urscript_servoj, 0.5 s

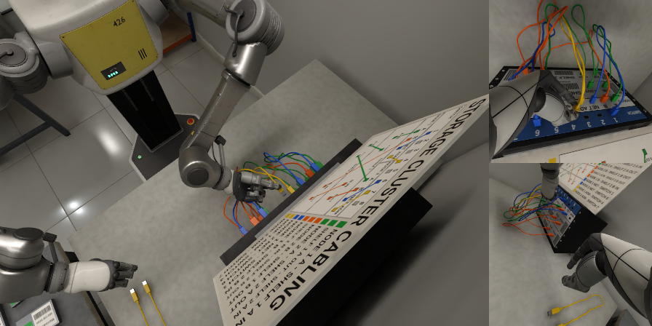R joints 70 89 -82 111 121 -23 -30, 621 -348 192, 13 22 -97, 66 71 25, 8, tips 16 34 134, 17 68 135, 7 47 80, -11 43 71. L joints 104 26 -111 98 64 -87 -37, 725 93 258, 74 68 -5, -1 8 100, 0, tips 16 -38 135, 24 -60 137, 7 -49 68, -12 -47 60. Torso joints 696. Base. Camera 829 -98 941, -29 24 -93, 65 76 -1
servoj([1.2185, 1.5527, -1.4276, 1.9447, 2.1090, -0.3996, -0.5223]) # right
rq_move(236) # right
set_thumb([0.016, 0.034, 0.134]) # right
set_index([0.017, 0.068, 0.135]) # right
set_middle([0.007, 0.047, 0.080]) # right
set_ring([-0.011, 0.043, 0.071]) # right
servoj([1.8176, 0.4555, -1.9371, 1.7061, 1.1103, -1.5200, -0.6513]) # left
rq_move(255) # left
set_thumb([0.016, -0.038, 0.135]) # left
set_index([0.024, -0.060, 0.137]) # left
set_middle([0.007, -0.049, 0.068]) # left
set_ring([-0.012, -0.047, 0.060]) # left
set_torso([0.696])
set_base([0.000, 0.000, 0.0000])

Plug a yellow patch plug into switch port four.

servoj([1.2185, 1.5536, -1.4276, 1.9459, 2.1089, -0.3992, -0.5221]) # right
rq_move(235) # right
set_index([0.017, 0.069, 0.136]) # right
set_middle([0.007, 0.048, 0.080]) # right
set_ring([-0.011, 0.044, 0.070]) # right
servoj([1.8328, 0.4848, -1.9168, 1.8557, 1.1278, -1.5942, -0.5417]) # left
set_thumb([0.019, -0.061, 0.127]) # left
set_index([0.022, -0.036, 0.127]) # left
